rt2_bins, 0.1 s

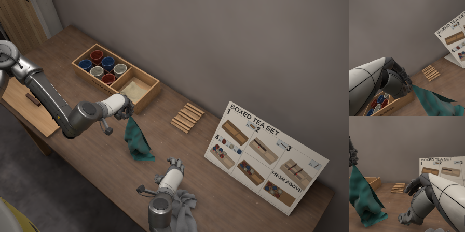R 586 -162 163, 25 63 -73, 96 -10 25, 59, tips 12 13 134, 25 88 135, 6 89 135, -11 89 131. L 629 61 277, 27 2 -96, -96 -8 -27, 0, tips 18 -45 133, 24 -60 135, 6 -59 135, -11 -55 132. Base. Camera 230 -558 1300, 41 38 -83, 66 -75 -2

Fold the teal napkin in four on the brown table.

0 129 127 129 134 129 128 109 128 128 128 128 128 128 128 128 128 128 128 128 130 126 137 128 126 126 255 128 127 128 128 129 128 128 129 128 128 129 128 128 128 128
